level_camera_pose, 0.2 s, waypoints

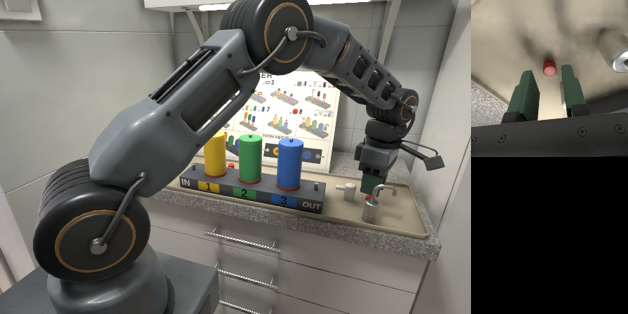R 310 316 542, -1 100 0, -65 -1 -76, 30. Camera 364, -1 40 91, 100 2 0
R578579385499600500435499424030

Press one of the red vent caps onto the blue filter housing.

R577581386499600500434499424030
